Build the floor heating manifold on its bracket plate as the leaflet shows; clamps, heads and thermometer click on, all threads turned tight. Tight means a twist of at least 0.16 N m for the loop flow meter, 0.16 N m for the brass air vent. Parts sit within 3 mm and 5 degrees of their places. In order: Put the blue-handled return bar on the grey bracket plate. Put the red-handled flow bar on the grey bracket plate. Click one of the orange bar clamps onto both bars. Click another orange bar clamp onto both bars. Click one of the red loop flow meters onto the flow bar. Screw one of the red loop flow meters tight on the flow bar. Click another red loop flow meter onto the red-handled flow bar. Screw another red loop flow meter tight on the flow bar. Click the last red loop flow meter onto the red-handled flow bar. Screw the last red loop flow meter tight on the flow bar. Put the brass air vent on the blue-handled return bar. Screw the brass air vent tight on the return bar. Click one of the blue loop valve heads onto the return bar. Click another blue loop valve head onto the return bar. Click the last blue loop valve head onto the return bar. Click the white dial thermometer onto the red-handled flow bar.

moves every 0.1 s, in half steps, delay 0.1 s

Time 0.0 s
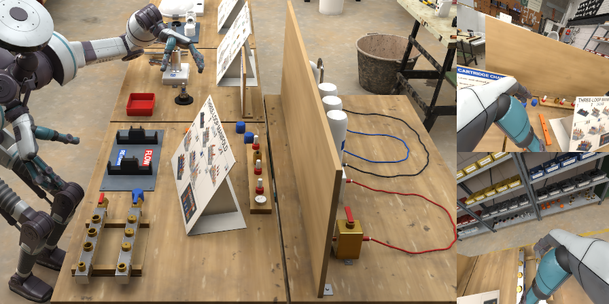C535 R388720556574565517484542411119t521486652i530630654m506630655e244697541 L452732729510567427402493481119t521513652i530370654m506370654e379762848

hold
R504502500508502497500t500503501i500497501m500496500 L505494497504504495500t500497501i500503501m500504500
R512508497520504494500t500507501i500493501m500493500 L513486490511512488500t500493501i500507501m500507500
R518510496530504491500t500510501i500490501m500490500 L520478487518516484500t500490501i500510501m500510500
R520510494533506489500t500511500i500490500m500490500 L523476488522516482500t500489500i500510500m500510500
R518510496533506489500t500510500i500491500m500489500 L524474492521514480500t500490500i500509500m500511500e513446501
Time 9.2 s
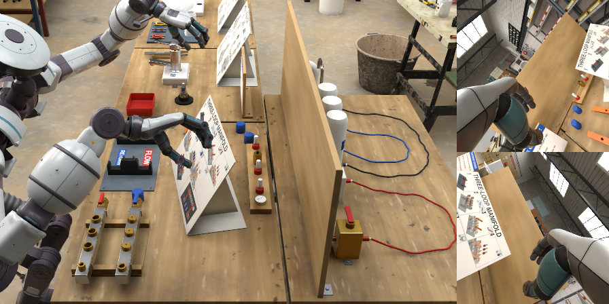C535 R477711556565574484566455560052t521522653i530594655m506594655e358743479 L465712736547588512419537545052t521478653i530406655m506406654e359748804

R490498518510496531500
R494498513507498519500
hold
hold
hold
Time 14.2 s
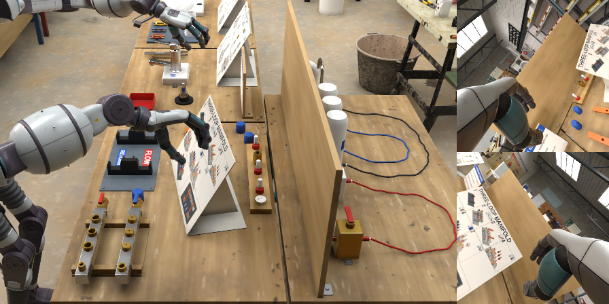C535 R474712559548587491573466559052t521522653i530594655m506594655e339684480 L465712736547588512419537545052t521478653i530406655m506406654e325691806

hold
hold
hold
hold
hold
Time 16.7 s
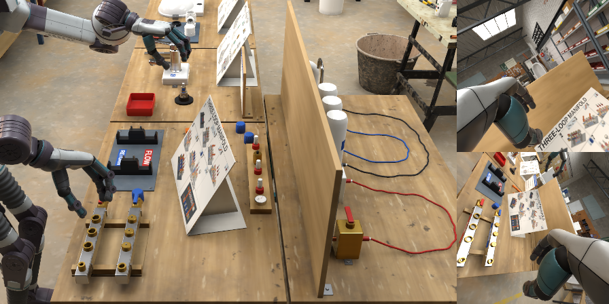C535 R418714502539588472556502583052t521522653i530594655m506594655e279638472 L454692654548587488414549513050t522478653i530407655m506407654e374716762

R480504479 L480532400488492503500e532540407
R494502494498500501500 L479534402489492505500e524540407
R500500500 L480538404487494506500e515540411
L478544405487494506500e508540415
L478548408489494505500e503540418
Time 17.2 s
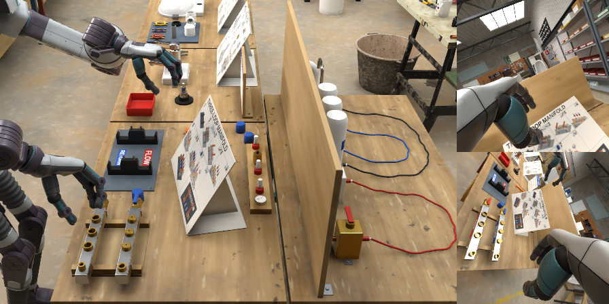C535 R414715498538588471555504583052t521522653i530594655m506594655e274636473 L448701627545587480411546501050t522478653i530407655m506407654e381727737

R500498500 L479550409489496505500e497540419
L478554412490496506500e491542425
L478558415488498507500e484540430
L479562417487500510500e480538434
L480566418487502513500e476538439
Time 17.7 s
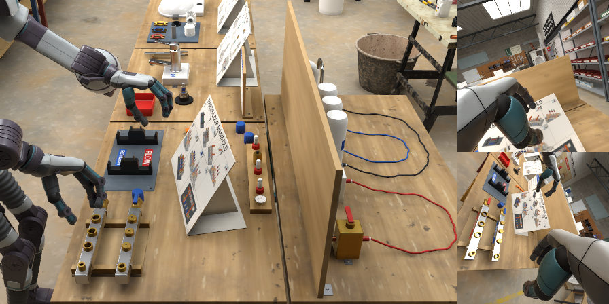C535 R414714498538588471555504583052t521522653i530594655m506594655e274636474 L442715603541587472409540493050t522478653i530407655m506407654e380737716

L480568423488502515500e475534445
L479570426489504516500e472534451
L479574428488506519500e470532455
L481576432488506522500e467532459
L481578436488506522500e468530464
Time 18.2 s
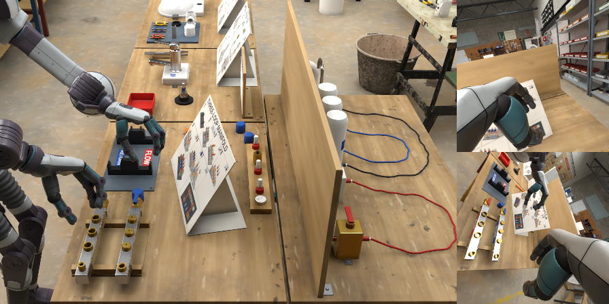C535 R414714498538588471555504583052t521522653i530594655m506594655e274636473 L436734582526589462403524492050t522478653i530407655m506407654e373747701

L481582439488506522500e467530466
L482586441489506521500e467528469
L482586445493506519500e468524471
L484582451492504514500e471522476
L485578460495502510500e472520482
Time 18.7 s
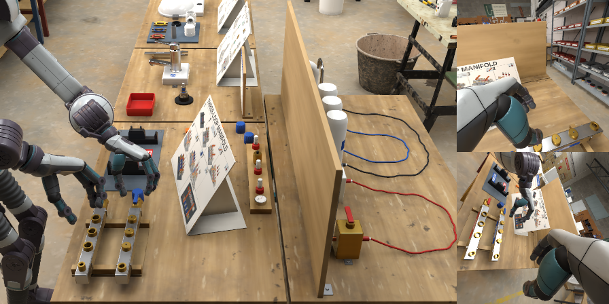C535 R414714498538588471555504583052t521522653i530594655m506594655e274636473 L430757565506589454400505496050t522478653i530407655m506407654e365754691

L486564471497502507500
L491550478
L493542485498500501500
L495536492
L498520497
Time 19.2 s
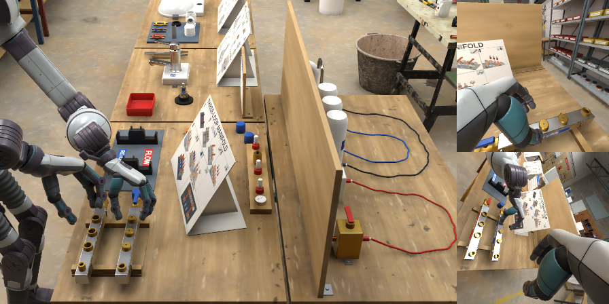C535 R414714498538588471555504583052t521522653i530594655m506594655e274636473 L427771558502588452400500497050t522478653i530407655m506407654e359758687

hold
hold
L497510495500502500500
L494520487
L493530481e500502493
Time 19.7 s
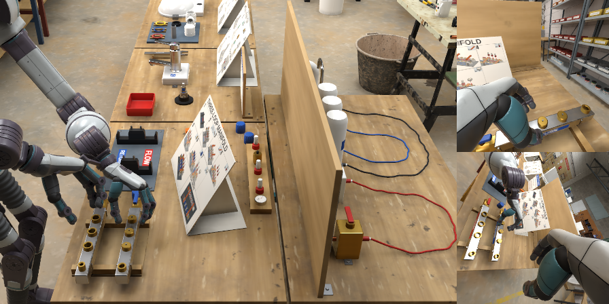C535 R414714498538588471555504583052t521522653i530594655m506594655e274636473 L426775557501588452400500498050t522478653i530407655m506407654e358759687

L494534480e513492499
L499536479e523484502
L502532480e517486497
L499532484e511492495
L499526487e510494496
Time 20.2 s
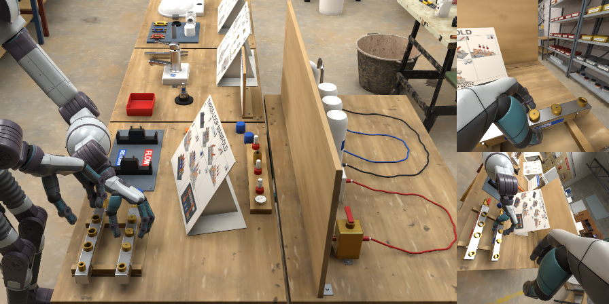C535 R414714498538588471555504583052t521522653i530594655m506594655e274636473 L425784552501588452400500498050t522478653i530407655m506407654e360757686

L500512493e509494499
hold
hold
L500500500
Lt500499500i500502500m500502500
Lt500496500i500505500m500505500
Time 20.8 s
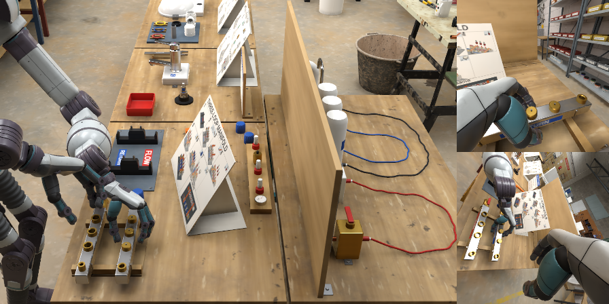C535 R414714498538588471555504583052t521522653i530594655m506594655e274636474 L426786551501588452400501498050t522478653i530407655m506407654e362756686

hold
Lt500496500i500505500m500505500
Lt500496500i500505500m500505500
Li500505500m500505500
Lt500496500i501500500m499500500
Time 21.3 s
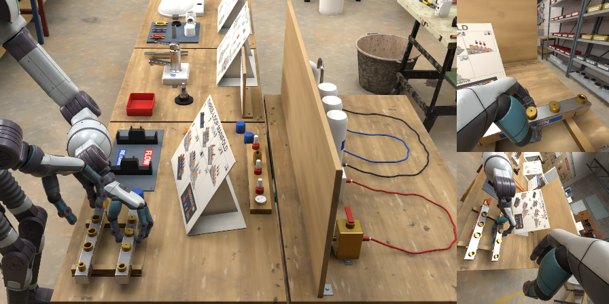C535 R414714498538588471555504583052t521522653i530594655m506594655e274636473 L426786550501588452400501498038t522472653i530414655m506414655e362756686

Lt500496500i500499500m500499500
Lt500496500
Lt499496500
Lt500501500i500501500m500501500
Lt501487497i500511498m500506498
Lt503472491i500520494m500511496
Lt504462485i500526491m500514495
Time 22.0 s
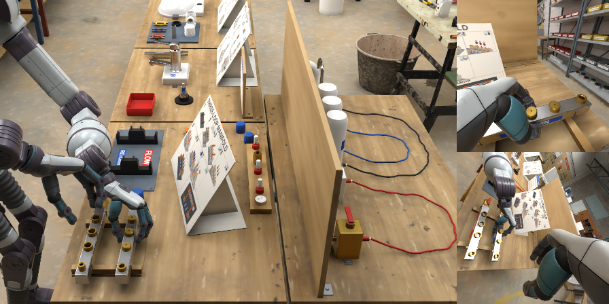C535 R414714498538588471555504583052t521522653i530594655m506594655e274636474 L426786550501588452400501498031t522467653i530415655m506415654e362756686

hold
Lt504462486i499525492m501513496
Lt504463486
Li499526491
hold
L500496500
L500482500
L500462500
L501442506
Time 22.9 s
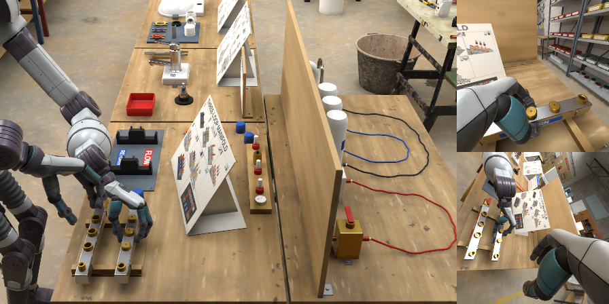C535 R414715498538588471555504583052t521522653i530594655m506594655e274636474 L425785550501588452400500498030t521466653i530416654m506415655e362756685

L502432522
L506436548e520486539
L510442569e521486560
L516448589e516490575
L514454598e509492582
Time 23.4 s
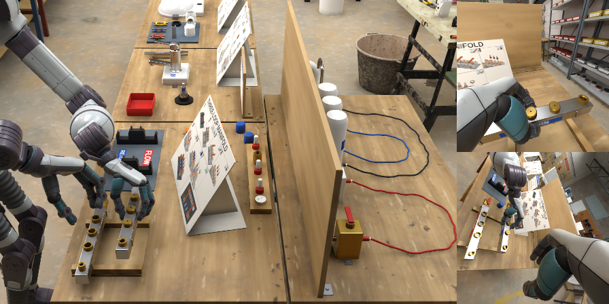C535 R414714498538588471555503583052t521522653i530594655m506594655e274636473 L427770561502588452400501498030t521466653i530416654m506415655e366753692

L512460603e504490589
L511462604e501488592
L507468606t506462485e494488593
L507470606e490486593
L505472606e487482596
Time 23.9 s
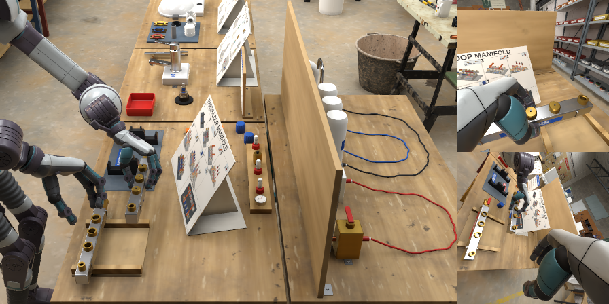C535 R414714498538588471555503583052t521522653i530594655m506594655e274636474 L430762588502588452400501498030t521466653i530416654m506415655e366751716

L501476608e482480596
L497480608e476480598
L492480609e472478598
L490482608e465474599
L487486607t507462485m500514494e460470598
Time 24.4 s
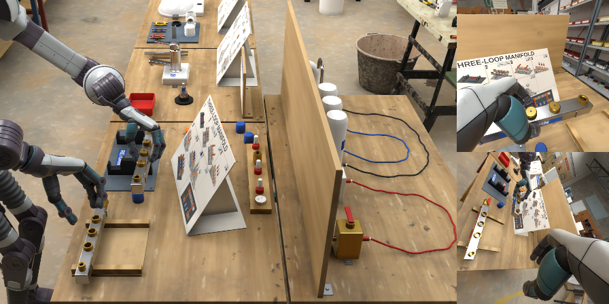C535 R414714498538588471555503583052t521522653i530594655m506594655e274636474 L430757616502587452400501498030t521466653i530416654m506415655e359747741

L481488606e454466600
L476492605e447464599
L470496603e440462596
L465500602e433458596
L454506597e426454593
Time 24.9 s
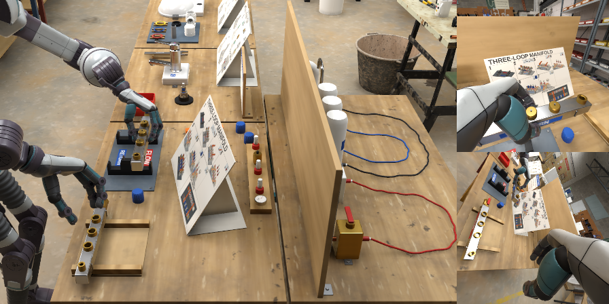C535 R414714498538588471555503583052t521522653i530594655m506594655e274636474 L424756644502588452400501498029t521466653i530416654m506415654e345739767

L448510591e420448588
L439518583e416448581
L432524573e415448572
L429532556e423456558
L436532540e434464541
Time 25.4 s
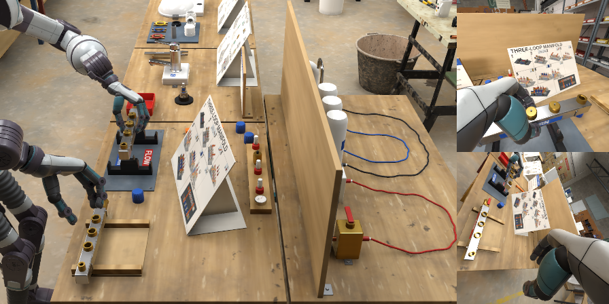C535 R414714499538588471555503583052t521522653i530594655m506594655e274636474 L408762666502588452400500498029t521466653i530416654m505416654e323726790

L447534524e450478526
L462530514e464488513
L474528507e474498504
L483526503e486502500
L491516501e493502500
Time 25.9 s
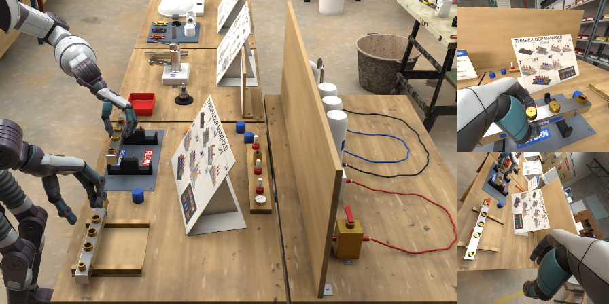C535 R414714498538588471555503583052t521522653i530594655m506594655e274636474 L397772671501587452400500498029t521466653i530416654m505416654e310721796

Le500498500
hold
hold
hold
L498494501500498500500
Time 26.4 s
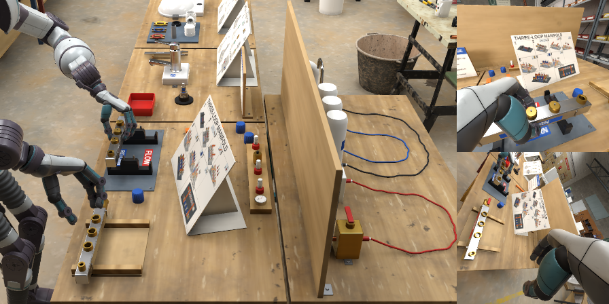C535 R414714498538588471555504583052t521522653i530594655m506594655e274636474 L396774671501588452400500498029t521466653i530416654m505416654e309722796

L498496501
L500502500
L502508499
L502514499
L500516500
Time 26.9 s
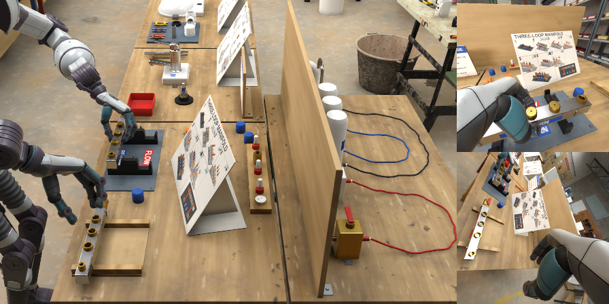C535 R414714498538588471555504583052t521522653i530594655m506594655e274636474 L396776671502588452400500497029t522466653i530416654m505416654e308723795

L500516500
L498516501e501502497
L499516503e501502497
L499516503e498504497
L501514502e497504495
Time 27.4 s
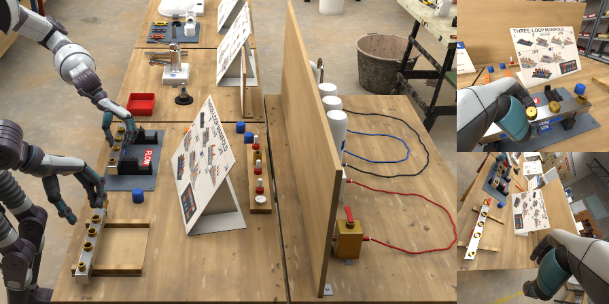C535 R414714498538588471555504583052t521522653i530594655m506594655e274636474 L397782671501588452400500497029t521466653i530416654m505416654e307725794

L498512501e498502497
L498510501
L498506501
L501498502
hold
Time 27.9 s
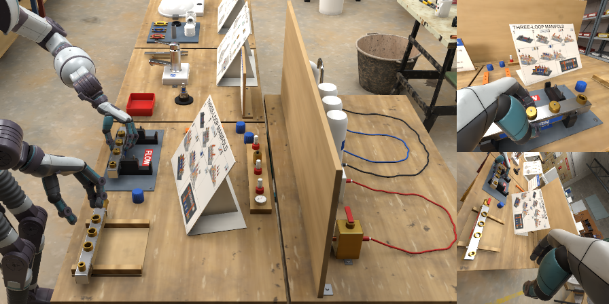C535 R414714498538588471555504583052t521522653i530594655m506594655e274636474 L396785671501587452400500497029t522466653i530416654m506416654e307726793

hold
L498494501
hold
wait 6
L500502500t505472491i499518495m500509497
L500504500502500499500t501492498i500505499m500503499
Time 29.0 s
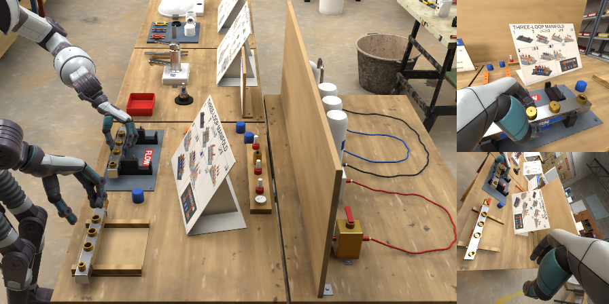C535 R414714498538588471555504583052t521522653i530594655m506594655e274636474 L396785671501588452400500497029t522466653i530416654m506416654e307726794

L500502500t500501500i500499500m500499500
hold
Lm500499500
Lt500500499i500499500
Lt500503500i500497500m500497500
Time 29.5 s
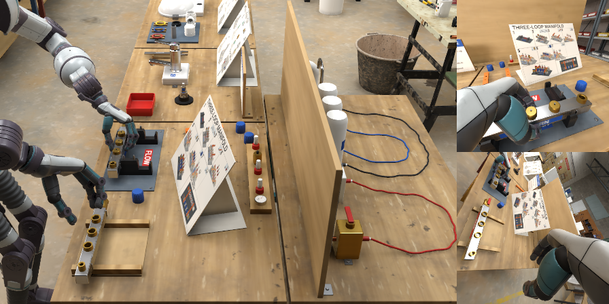C535 R414715498538588471555504583052t521522653i530594655m506594655e274636473 L396786671502588452400500497034t522468653i530414655m505414654e307727793

L500498500t500509500i500493500m500493500
L500482500t500510500i500492500m500492500
L502464499t500506500i500495500m500495500
L505452497i500499500m500499500
L511448491502500499500i500501500
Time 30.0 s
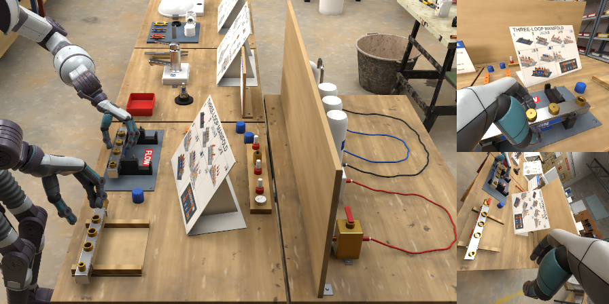C535 R414714498538588471555504583052t521522653i530594655m506594655e274636474 L396782670502588452400501497051t521477653i530406655m505406654e307726794

L528448473507498493500
L544450454514496484500e555554449
L552458432522494475500e566582417
L552462418527492467500e567598392
L546468408527490464500e562598376
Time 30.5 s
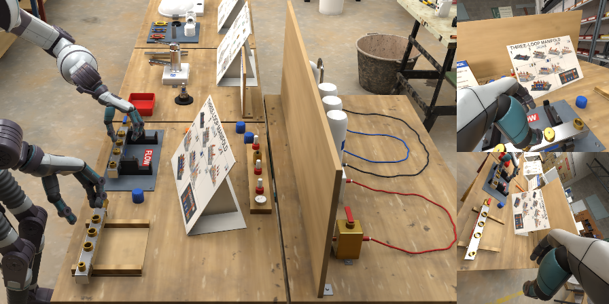C535 R414714499538588471555504583052t521522653i530594655m506594655e274636474 L405769662513591461401512495051t521478653i530407655m505406654e318735784

L537474404523490465500e555588373
L529478399515494472500e549574378
L523486396509496480500e546560384
L518488397501498487500e541546392
L511490397496500493500e534536399
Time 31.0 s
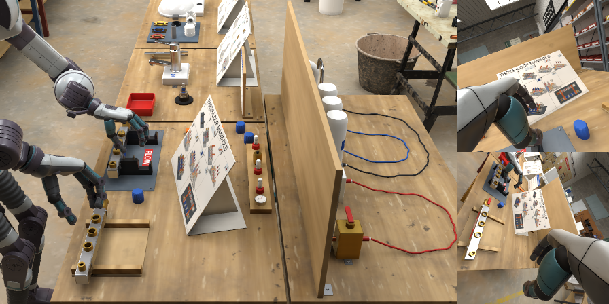C535 R414714498538588471555504583052t521522653i530594655m506594655e274636474 L416763637539590478408538493051t522478653i530407655m505406654e333756753

L504496396494502499500e527532403
L498496395494502501500e523526405
L490500398492502503500e517524409
L484504399490504504500e510522414
L481508401489504509500e504520415
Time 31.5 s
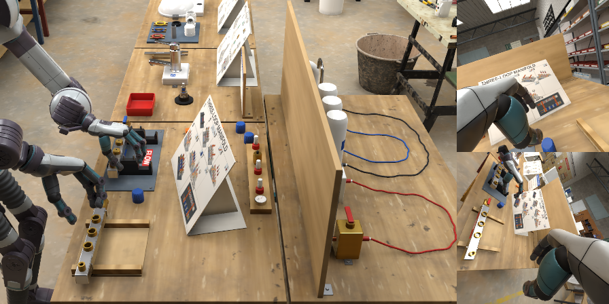C535 R414714498538588471555504583052t521522653i530594655m506594655e274636473 L417761609540588474408539492051t522478653i530407655m505406654e340764726

L479508402487504513500e502516416
L475510403486506518500e500512420
L470514406486508523500e496512422
L469514409485508528500e494508426
L467520412486508530500e490506428
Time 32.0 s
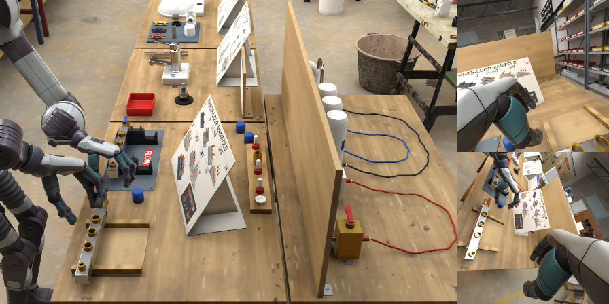C535 R414714498538588471555504583052t521522653i530594655m506594655e274636474 L410764582526589462403525492051t522478653i530407655m505406654e341768704

L466522420488508526500e487504437
L467524431490506522500e486506447
L472522447492504514500
L477522460495502508500
L483522473498502504500
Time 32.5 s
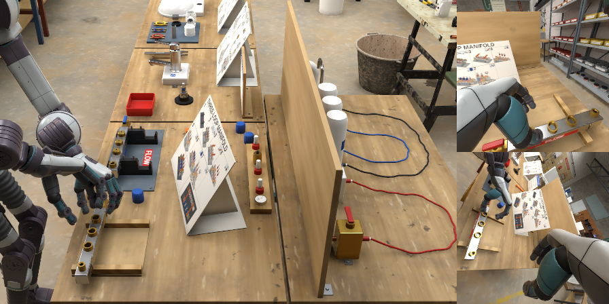C535 R414715498538588471555504583052t521522653i530594655m506594655e274636474 L401770562504588453400502497051t522478653i530407655m505406654e338770688

L488524481
L494516490
hold
hold
hold
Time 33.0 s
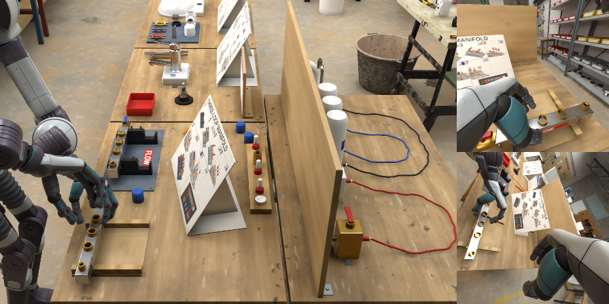C535 R414714498538588471555504583052t521522653i530594655m506594655e274636474 L398774557502588452400500497051t522478653i530407655m505406654e335771685

L500508493e514494503
L500518486e525490506
L501526483e530488507
L500532481e519492500
L500532481
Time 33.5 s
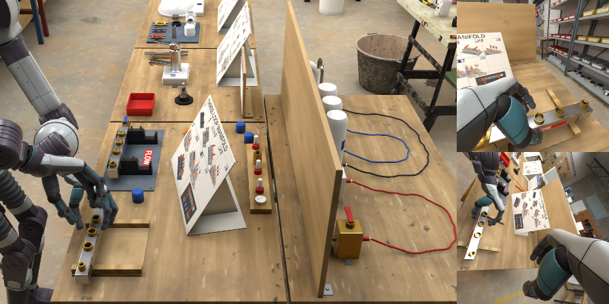C535 R414714498538588471555504583052t521522653i530594655m506594655e274636474 L398778554502588452400501497051t522478653i530407655m505406654e339769686

L500532481
L499528484e505498497
L499524487e517492501
L501514494
hold
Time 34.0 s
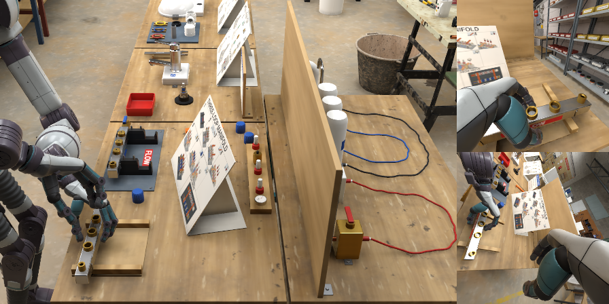C535 R414714498538588471555504583052t521522653i530594655m506594655e274636474 L398786550502588452400501497051t522478653i530407655m505406654e341768685

hold
hold
Lt500499500i500502500m500502500
Lt500496500i500505500m500505500
Li500505500
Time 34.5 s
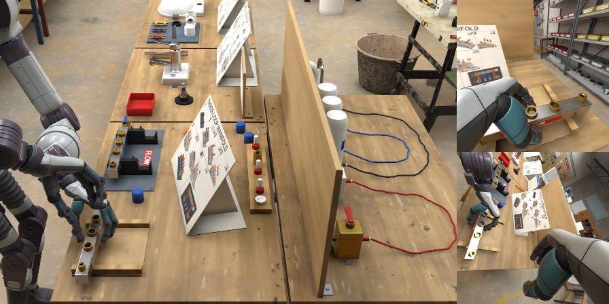C535 R414714498538588471555504583052t521522653i530594655m506594655e274636474 L398786550502588452400501497049t522477653i530408655m505407654e342768685

Lt500496500i500505500m500505500
Lt500497500i500505500m500505500
Lt500497500i500505500m500505500
Lt500497500i500501500m501500500
Lt500497501i500499500
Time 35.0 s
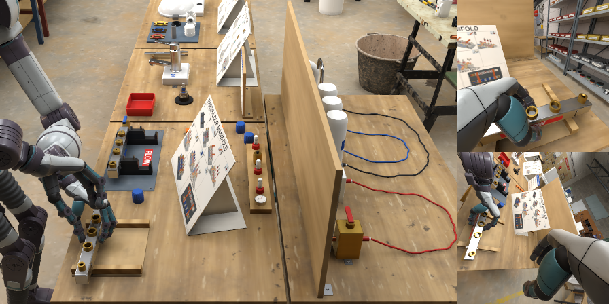C535 R414714498538588471555504583052t521522653i530594655m506594655e274636474 L398786550502588452400501497037t522472653i530414655m505414655e342768685

Lt500497501m500499500
Lt499496500
Lt499494500
Lt500494500
Lt501494498i500506499m500503499
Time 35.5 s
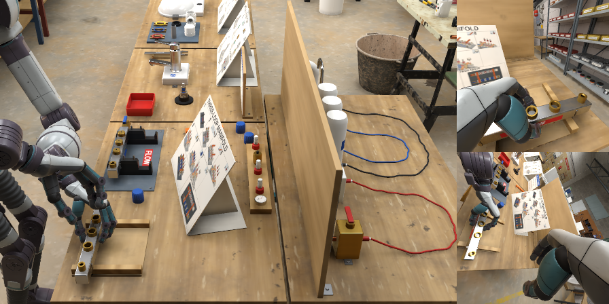C535 R414714498538588471555504583052t521522653i530594655m506594655e274636474 L398786550502588452400501497034t521467654i530413655m506413655e342768685

Lt502479493i500516496m500508497
Lt504466487i499525492m501513495
Lt504462485i499527491m501514495
Lt504462485
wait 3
L500480500e528488504
L501462502e549476507
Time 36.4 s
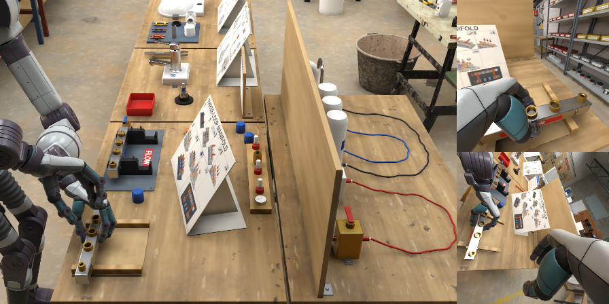C535 R414714498538588471555504583052t521522653i530594655m506594655e274636474 L398786550502588452400501498029t521465653i529415654m506414654e341768685

L504446507e545476507
L503436520
L506438543
L512442565e516494549
L517452584e517492569
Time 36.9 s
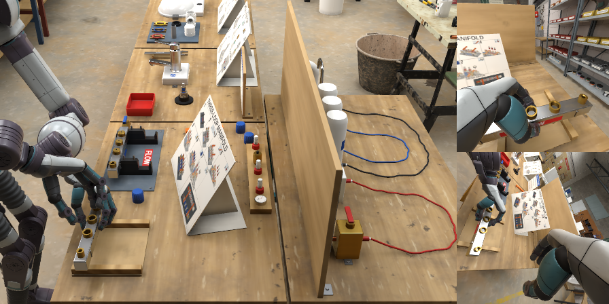C535 R414714498538588471555503583052t521522653i530594655m506594655e274636474 L399774554502588452400501497029t520465653i529415654m506414654e350764688

L517456595e514492579
L516462601e508492585
L514466602e503490588
L513468600e493492587
L510474602e476498583
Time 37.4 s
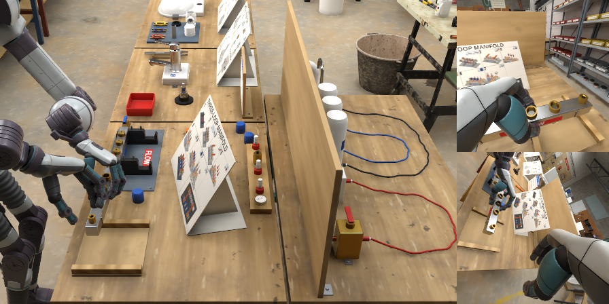C535 R414714498538588471555503583052t521522653i530594655m506594655e274636474 L403765579502587451400501497029t520465653i529415654m506414654e352762709

L508480603e473496585
L507482602t507462485e479486591
L505484596e482480589
L501490584e480480581
L500494568e482482566
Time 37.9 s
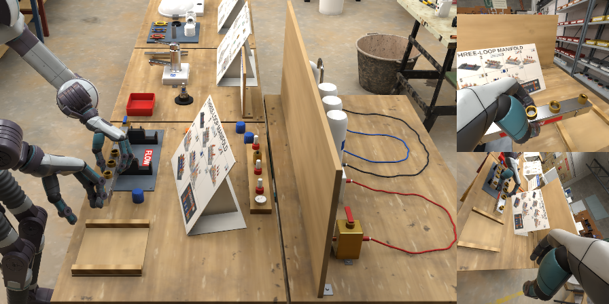C535 R414714498538588471555503583052t521522653i530594655m506594655e274636474 L405760605502587451400501497029t520465653i529415654m506414654e345760732

L501494554e486484553
L498496542e487486543
L498496534e489488535
L498494523
hold
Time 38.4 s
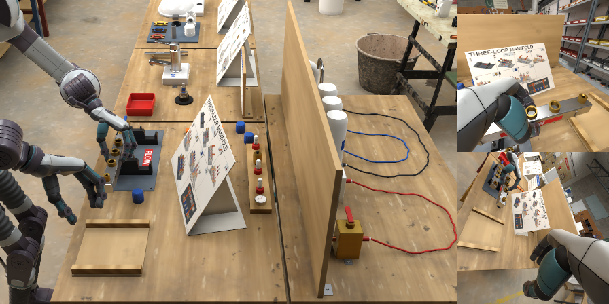C535 R414714498538588471555503583052t521522653i530594655m506594655e274636474 L405760619502587452400500497029t521465653i529415654m506414654e341756746

hold
hold
hold
hold
B503504500
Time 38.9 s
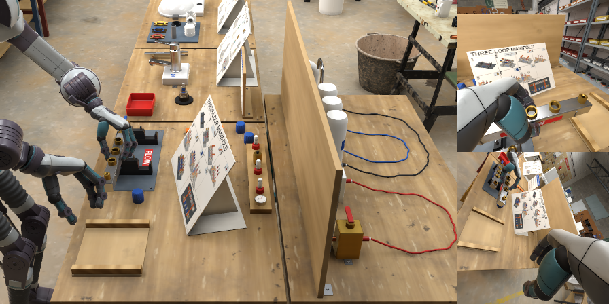C535 R414714498538588471555504583052t521522653i530594655m506594655e274636474 L405760620502588452400500497029t521465653i529415654m506414654e340756747

B508511500
B514519500
B519525500
B522530500
B524533500
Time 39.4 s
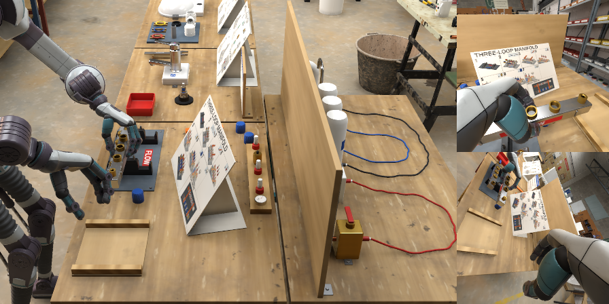C535 R419715505539588471555503583052t521522653i530594655m506594655e279636481 L410760626502588452400501497029t521465653i529415654m506414654e345756754

B524533500
L498494501 B523531500
B520527500
B516521500
B511514500
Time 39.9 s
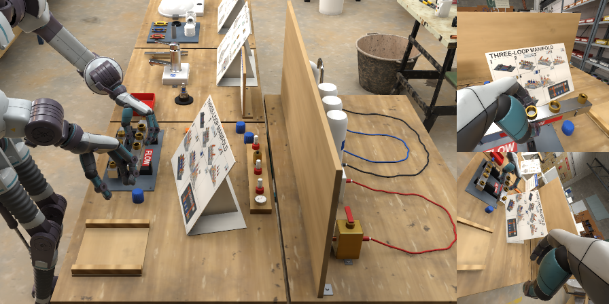C535 R431714523538588471555504583052t521522653i530594655m506594655e291636498 L422761645501587452400500497029t521465653i529415654m506414654e357756772

B505507500
hold
hold
hold
Lt508462485m500513496
